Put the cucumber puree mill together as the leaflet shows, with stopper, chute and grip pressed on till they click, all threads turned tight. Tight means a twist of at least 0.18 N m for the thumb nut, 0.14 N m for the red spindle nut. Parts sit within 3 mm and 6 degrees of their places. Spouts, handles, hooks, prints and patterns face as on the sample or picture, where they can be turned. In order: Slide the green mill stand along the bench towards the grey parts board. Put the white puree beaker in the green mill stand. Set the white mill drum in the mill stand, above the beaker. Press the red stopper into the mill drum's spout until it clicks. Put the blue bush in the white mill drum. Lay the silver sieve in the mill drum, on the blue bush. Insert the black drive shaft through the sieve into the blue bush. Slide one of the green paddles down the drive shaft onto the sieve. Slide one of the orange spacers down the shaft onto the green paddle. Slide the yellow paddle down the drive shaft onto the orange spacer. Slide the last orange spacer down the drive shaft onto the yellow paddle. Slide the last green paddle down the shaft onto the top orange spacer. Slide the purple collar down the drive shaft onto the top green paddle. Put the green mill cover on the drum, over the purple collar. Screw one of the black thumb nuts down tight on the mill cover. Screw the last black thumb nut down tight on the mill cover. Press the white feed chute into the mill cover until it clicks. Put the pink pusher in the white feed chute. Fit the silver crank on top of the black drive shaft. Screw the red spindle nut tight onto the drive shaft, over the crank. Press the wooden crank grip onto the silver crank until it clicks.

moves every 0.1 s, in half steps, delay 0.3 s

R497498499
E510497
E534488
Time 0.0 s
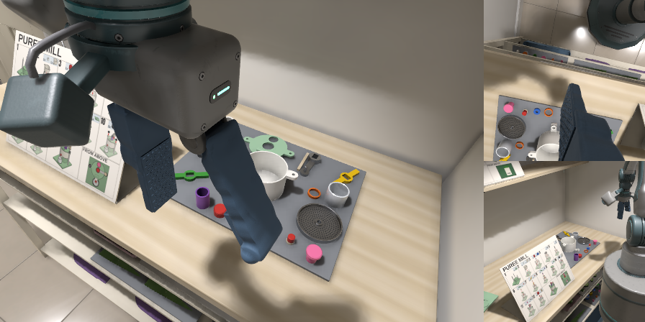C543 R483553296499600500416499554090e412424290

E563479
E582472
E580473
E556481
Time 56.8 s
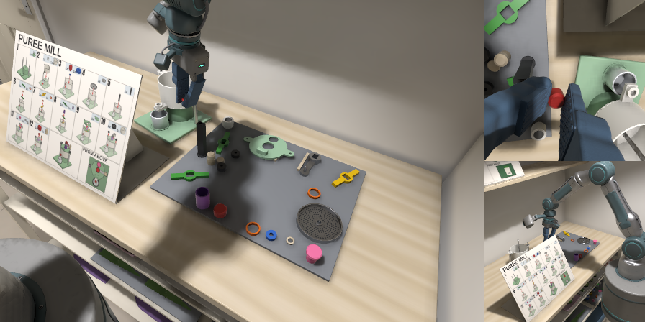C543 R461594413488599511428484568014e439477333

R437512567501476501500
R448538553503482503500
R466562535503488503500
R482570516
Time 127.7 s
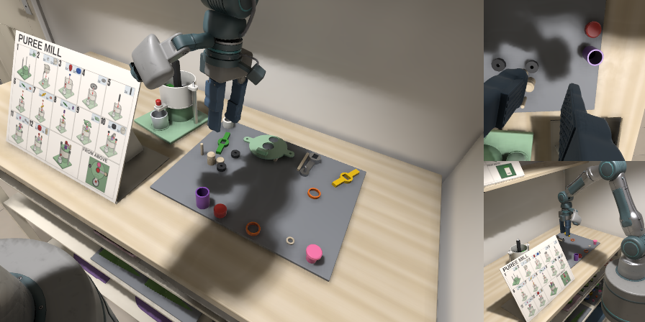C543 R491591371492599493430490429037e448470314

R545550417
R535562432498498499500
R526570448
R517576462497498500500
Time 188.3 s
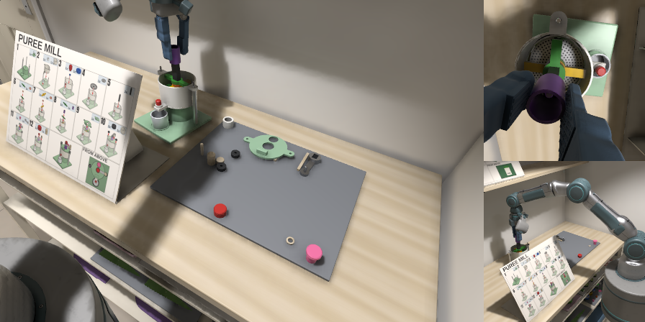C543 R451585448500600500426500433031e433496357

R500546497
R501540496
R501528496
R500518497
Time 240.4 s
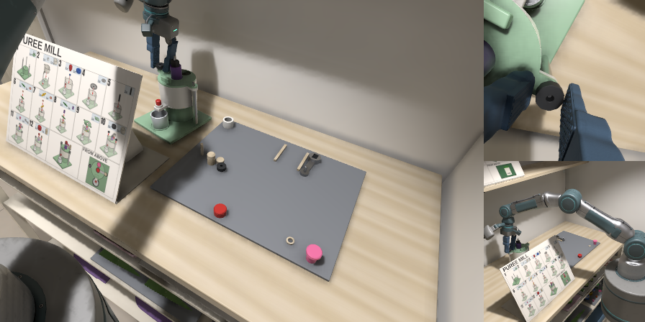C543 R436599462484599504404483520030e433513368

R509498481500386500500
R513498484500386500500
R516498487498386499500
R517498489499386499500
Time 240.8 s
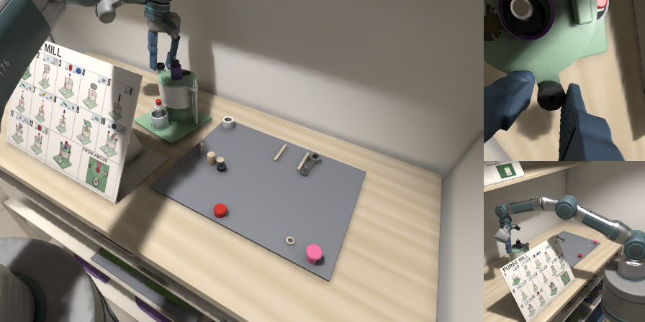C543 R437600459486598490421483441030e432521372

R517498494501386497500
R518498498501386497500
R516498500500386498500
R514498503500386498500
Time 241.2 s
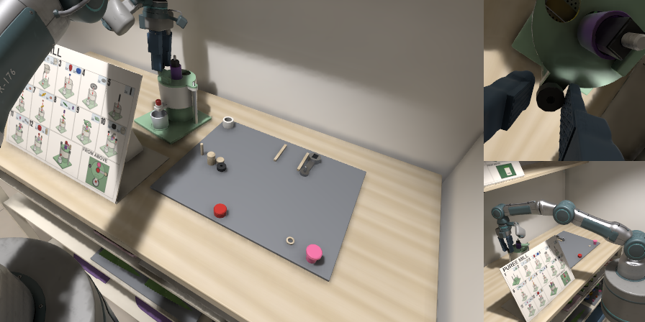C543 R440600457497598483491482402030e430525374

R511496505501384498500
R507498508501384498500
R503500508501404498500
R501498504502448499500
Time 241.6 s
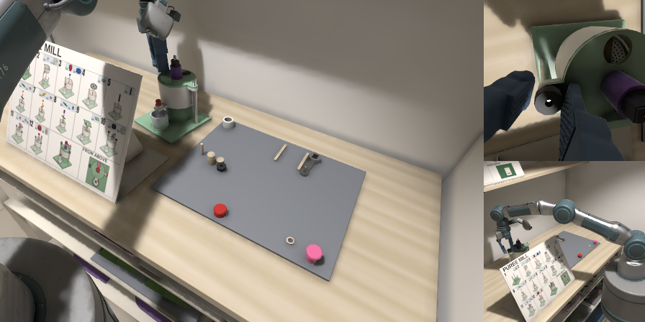C543 R443600458511599487568483429030e427519372

R500496500502484499483
hold
hold
hold
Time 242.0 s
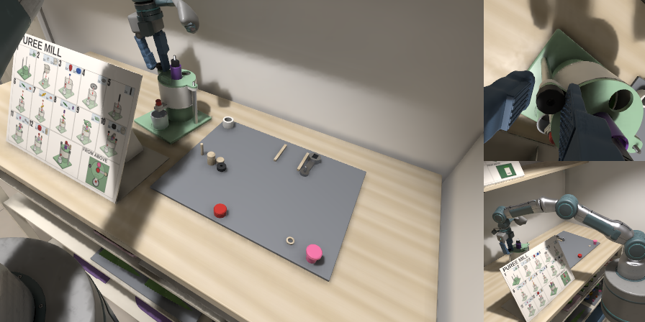C543 R443600460516599495595483476030e426515370

hold
hold
R499496492500548500500
R496496486500594500500
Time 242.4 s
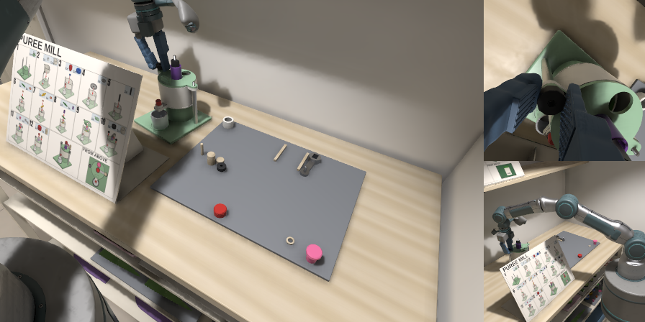C543 R443600460517599496595483475023e425515370

R492496486500614500500
R489496488500616500500
R489496492500616500500
R487496494500614500500
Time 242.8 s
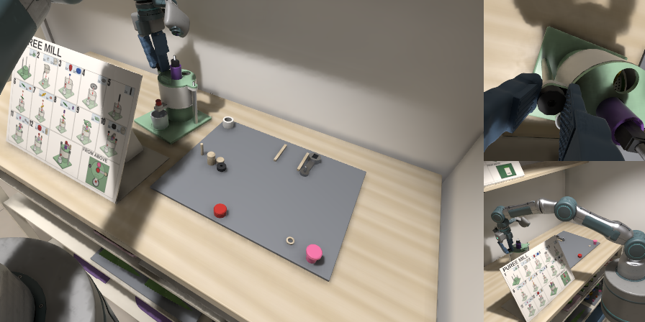C543 R442600459512599488569483430023e427521372

R486496497500614502500
R486496500500616502500
R487496505500616502500
R488496508501616502500
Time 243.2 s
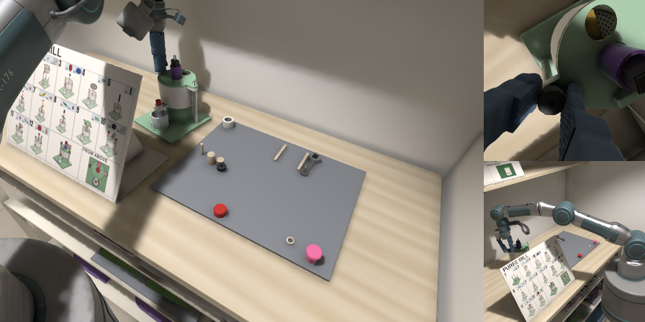C543 R440600457499598483493483402023e430527374

R490498510501616502500
R494498513502614501500
R497498514502614501500
R500498515502616501500
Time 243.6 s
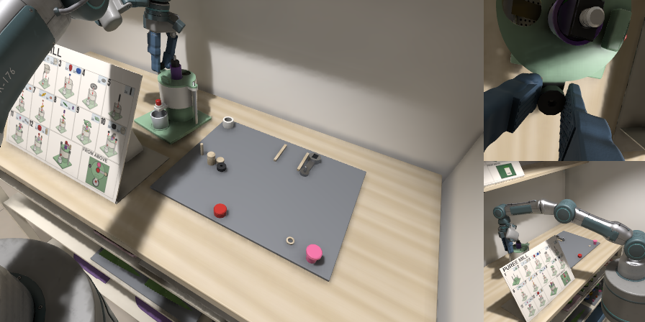C543 R437600459487598489421483441023e432522372

R503498516502616502500
R506498515502616502500
R509498514503614501500
R512498511503614501500
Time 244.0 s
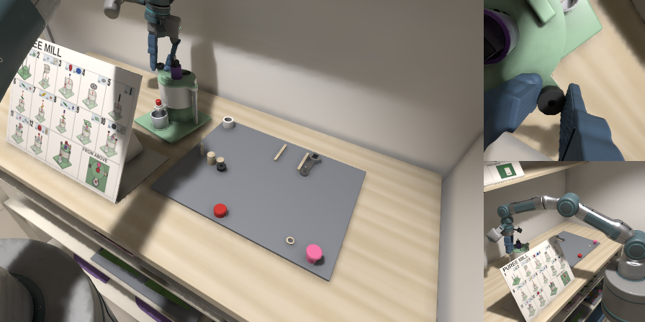C543 R436600461483599502403483520023e433514368

R515498510503616500500
R517496507503608499500
R512496503504568500500
hold
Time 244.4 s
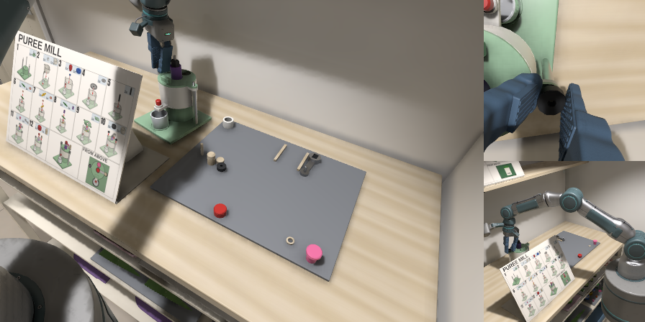C543 R438600464491599514451484586023e431507365

hold
hold
R500496496500500500500
hold
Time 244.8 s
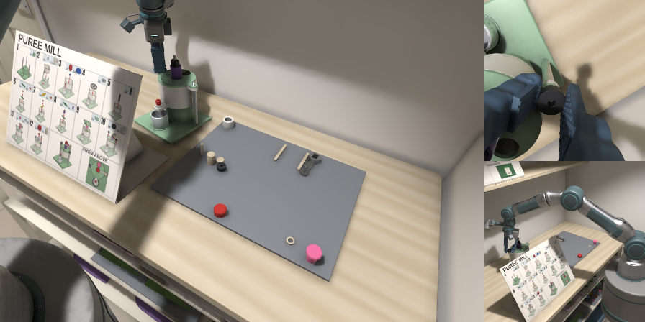C543 R439600464496599516478484596023e430505364

hold
hold
R500496496
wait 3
R500496496500500500510
R500496496500500500507
hold
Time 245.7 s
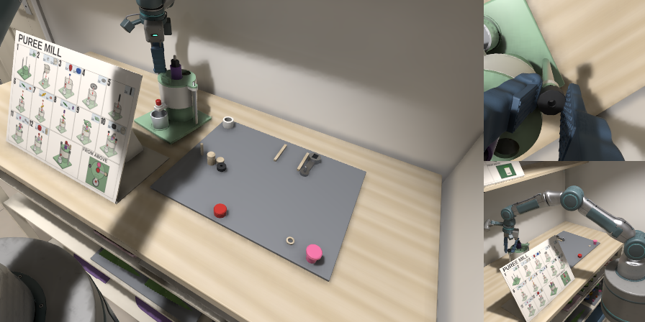C543 R439600464496599515479484596023e430505364

hold
R500500496502490500500
R496498498504448500500
R492494497502408500500
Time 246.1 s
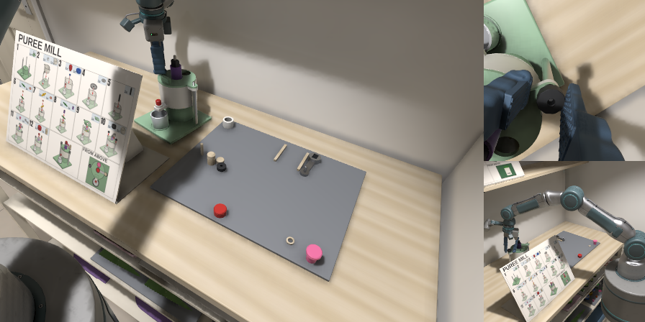C543 R439600464496599515479484596030e430505364

R493496494500388500500
R492496488500384500500
R493498482500384500500
R494496481501386502500
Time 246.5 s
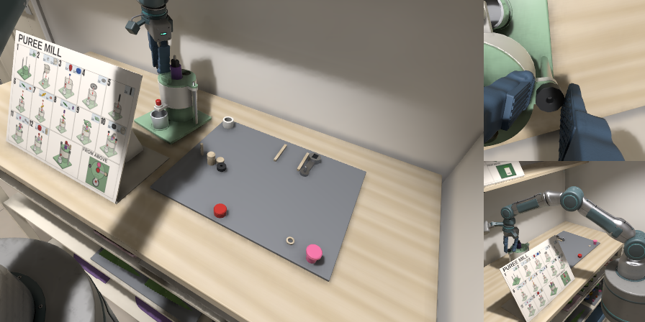C543 R437600464488599512430483570030e431508365

R498498480500386500500
R502496480500386500500
R506496479498386500500
R509498481498386500500
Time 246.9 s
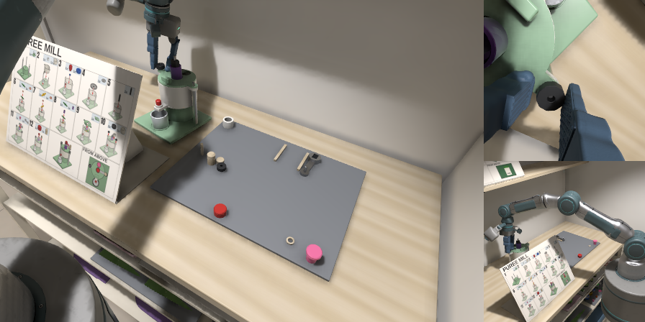C543 R436600461483599500402483494030e433515369

R510498482498386499500
R514498485498386499500
R515498490499386499500
R517498493501386497500
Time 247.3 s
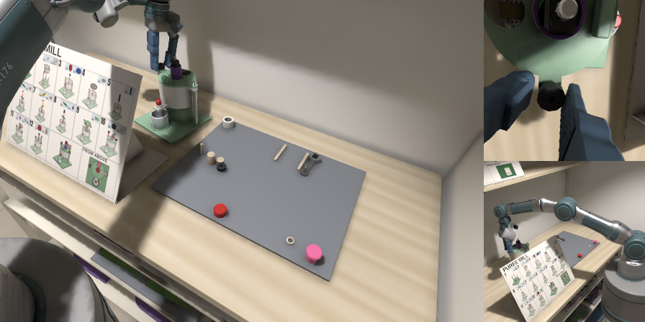C543 R437600458489598487440483422030e432523373

R518498497501384497500
R518498499500384498500
R516498503500386498500
R511496505501386498500
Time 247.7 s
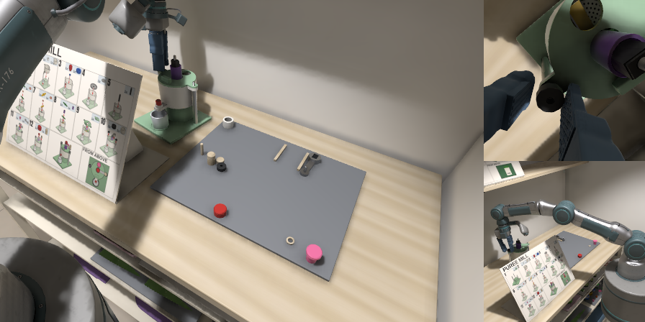C543 R441600457503599483519483403030e429524374

R507498508501386498500
R502500510501396498500
R502500506499438498500
R500496500500478500483
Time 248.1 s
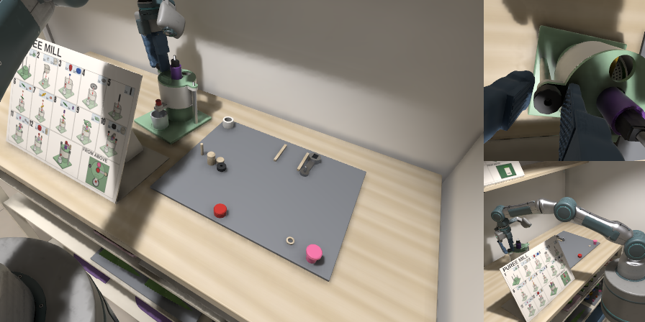C543 R443600459515599491585483450030e426518371

R499498498502498499500
hold
hold
hold
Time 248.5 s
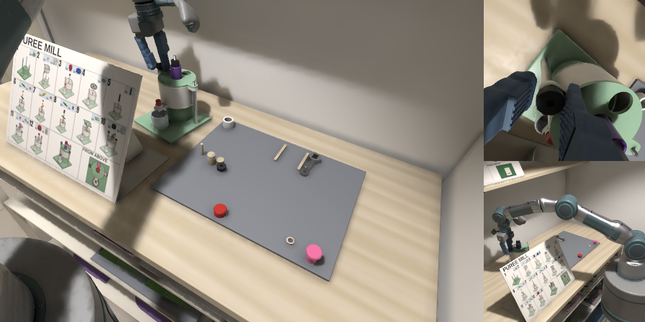C543 R443600460517599495596483476024e426515370

hold
hold
R502496495500508500500
R500496489500546500500
R496496486500590500500
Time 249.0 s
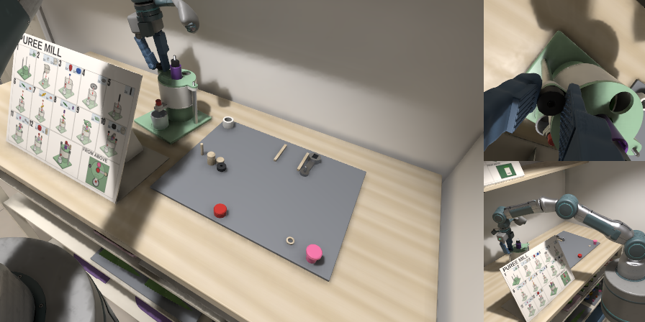C543 R443600460517599496595483475023e425515370

R494496485500610500500
R491496487500614500500
R490496490500616500500
R487496494500616500500
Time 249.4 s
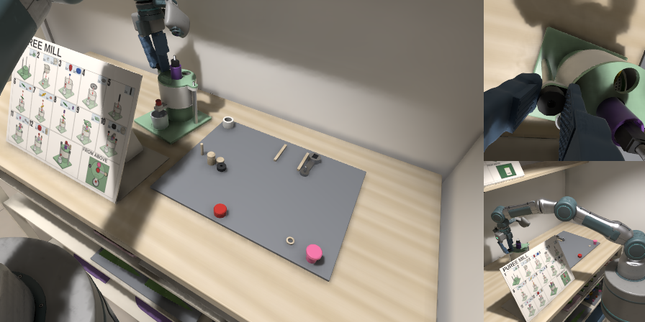C543 R442600459512599488569483430023e427521372

R486496497500614502500
R486496500500608502500
R490496502500584502500
R495496502501556502500
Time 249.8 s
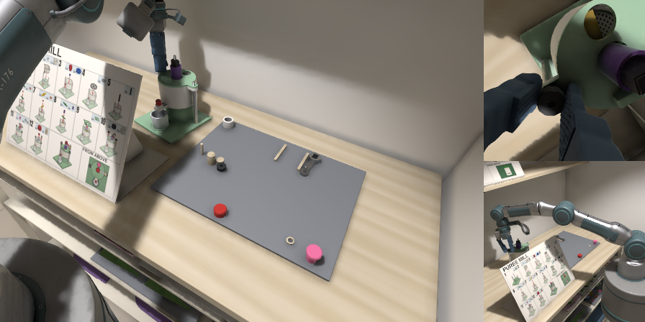C543 R440600457499599483493483402023e430526374

R495496503500540500500
R496496505500538500500
R497496505501538502500
R497496506501542501500
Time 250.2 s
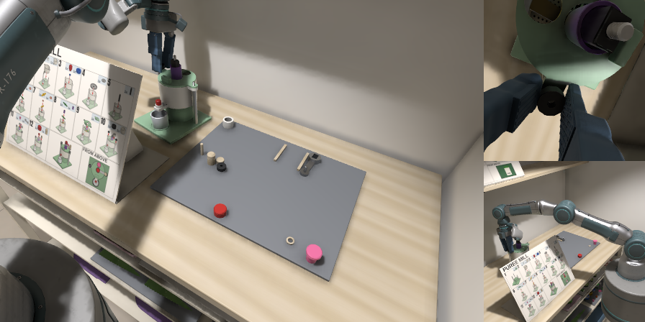C543 R438600458491598485448483417023e431525374

R496496507502568501500
R496496512502598501500
R497496514502612501500
R499496516502614501500
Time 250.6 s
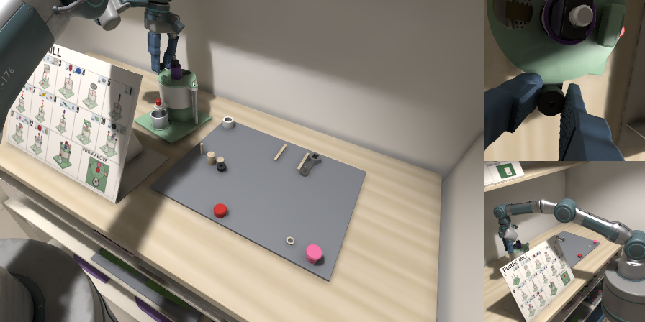C543 R437600458487599489421483442023e432522372

R503496516504614502500
R506496515504614501500
R512496515503614501500
R513496513503614501500
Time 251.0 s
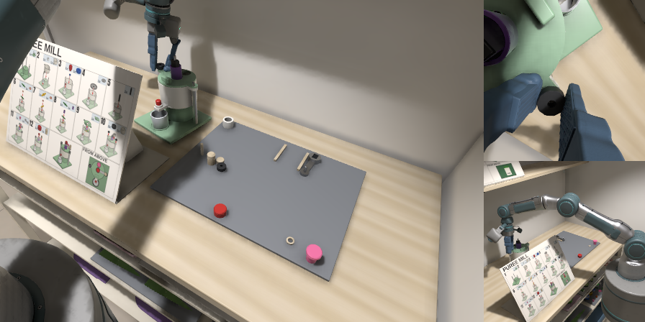C543 R436601461483599502403483520023e433513368

R515496510503616500500
R517496507503608499500
R514496503504568500500
hold
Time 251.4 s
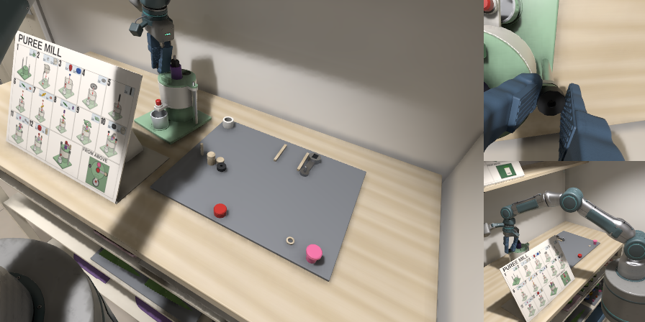C543 R438601464491599514451484586023e431507365

hold
hold
R500496496500500500500
hold
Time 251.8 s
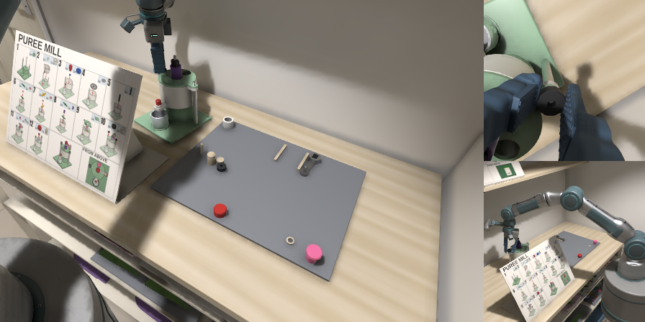C543 R439601464496599516479484596023e430505364

hold
hold
R500496496500500500500
hold
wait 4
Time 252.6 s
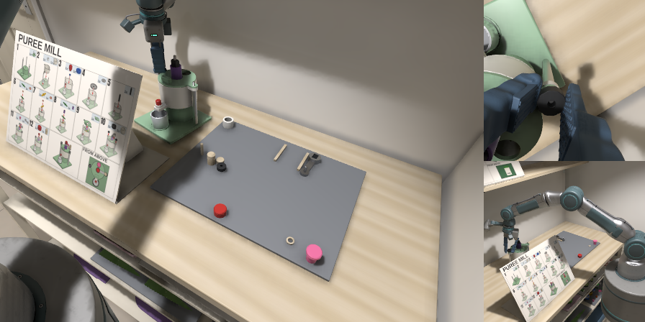C543 R439601464496599515480485597023e430506364

hold
hold
R500496496500500500510
R500496496500500500507
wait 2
R500502496502496500500
R498498498504462500500
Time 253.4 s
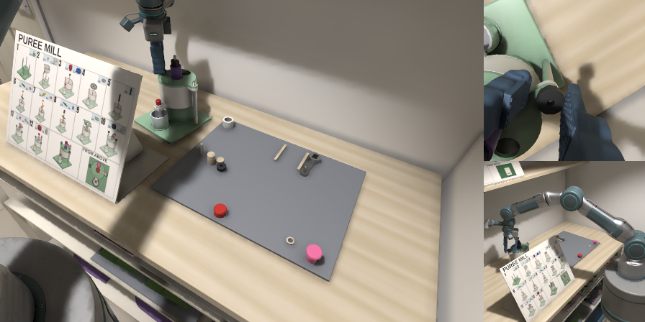C543 R438600464496599515479485597032e429506364

R496496498504422500500
R495496495502398500500
R493496491500390500500
R493496489500406500500
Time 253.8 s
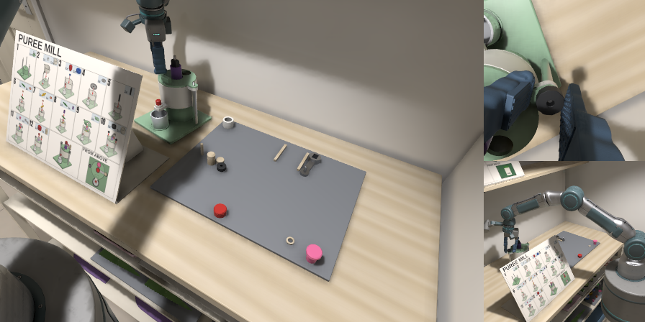C543 R438600464492599515454483587030e431506364

R497496489501436501500
R499496488501456502500
R499496491500462500500
R498498492500462500500
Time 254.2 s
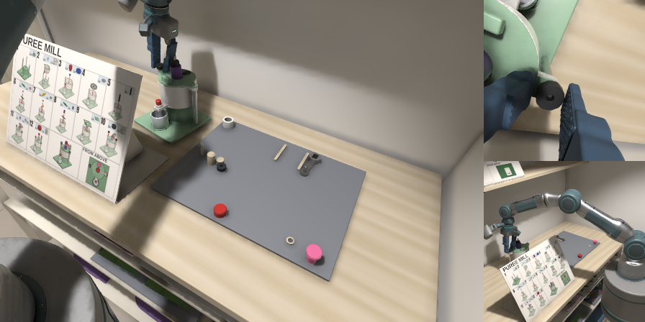C543 R436600463484599507410483540030e432511367

R499498492500462500500
R500496487500444500500
R501496483500414500500
R505498481500392500500
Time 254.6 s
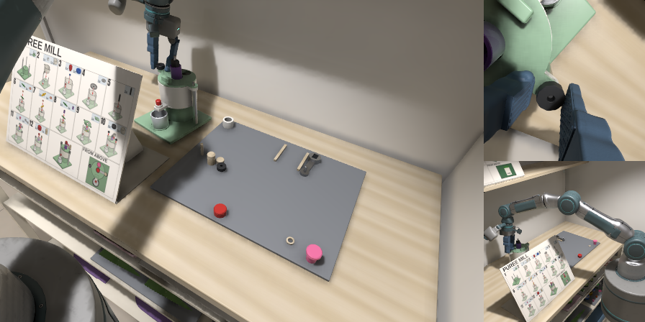C543 R436600462483598503402483513030e433513368

R506498482498386500500
R510498484499386498500
R514498485499386497500
R518498486498386499500
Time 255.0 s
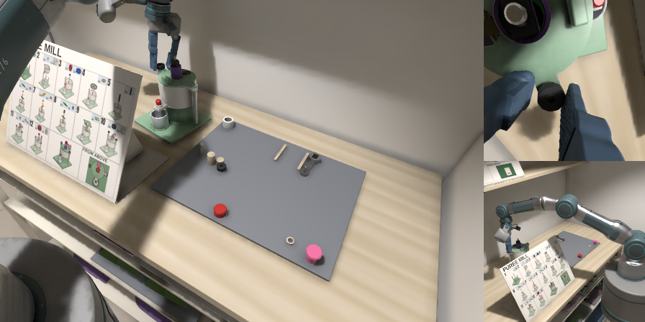C543 R437600459485598491419482445030e432520372

R518498490499386498500
R518498495499386498500
R516498498499386498500
R516498501500386498500
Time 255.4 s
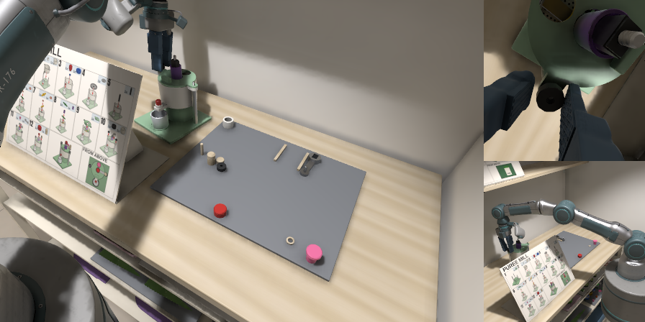C543 R440600457497598483488482402030e430526374

R514498504500386498500
R509496503501404498500
R505496503501434498500
R503496503501456499500
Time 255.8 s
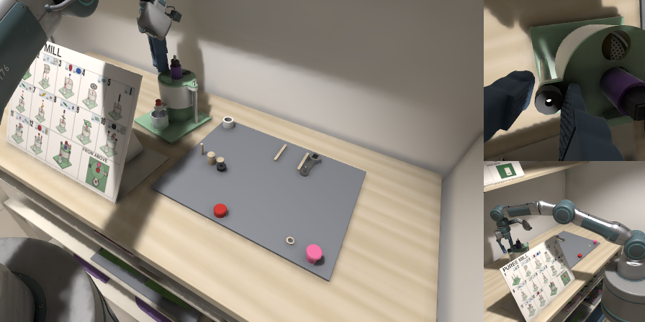C543 R443600458511598486565482426030e427522373

R501500501500464500500
R501500502500464500500
R501498502502462499500
R500496500502472499500
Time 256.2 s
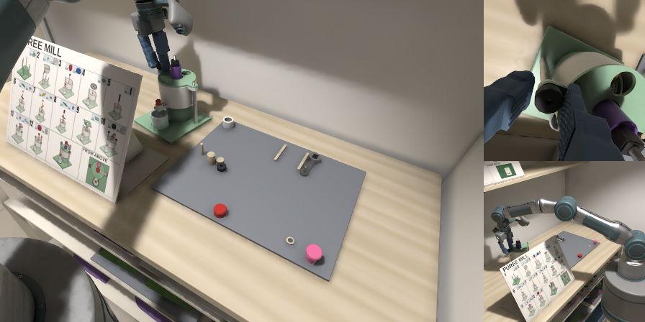C543 R443600460516598492589482458030e426518371

R499496498500488500483
hold
hold
hold
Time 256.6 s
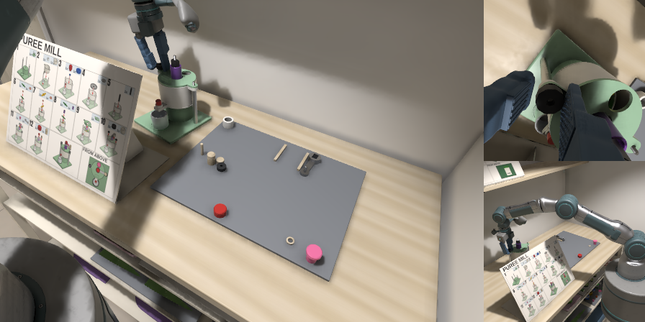C543 R443600460517598495595482476030e425516370

hold
hold
R500496489503548501500
R496496485503594501500
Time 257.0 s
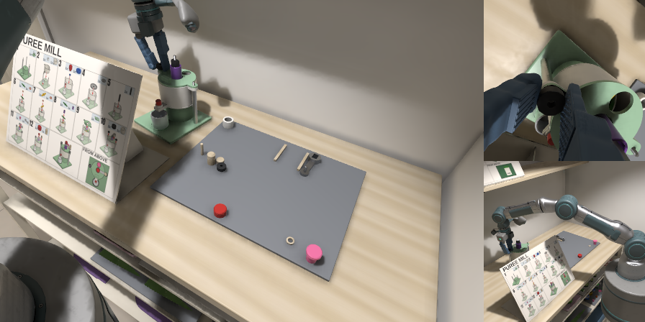C543 R443600461517598495595482476023e425516370

R494496485500614500500
R491496487499614501500
R488496489499614502500
R488496493499614502500
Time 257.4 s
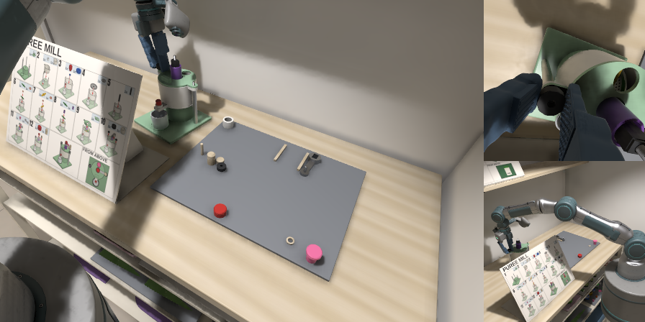C543 R443600459512599488569483429023e427521372

R486496497500614500500
R486496500500614502500
R487496505500614502500
R488496508501614502500
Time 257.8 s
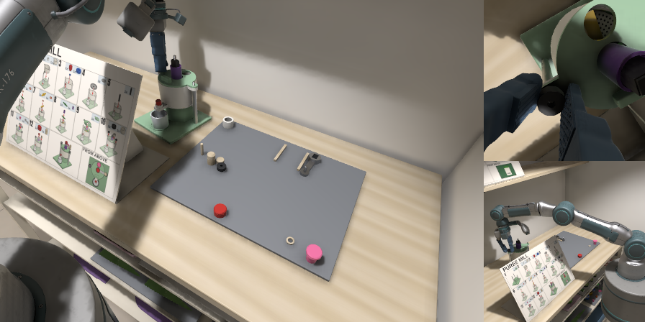C543 R440600457499598483493483402023e430527374

R490496510501616502500
R494496513502616501500
R497496514502614501500
R499496516502614501500
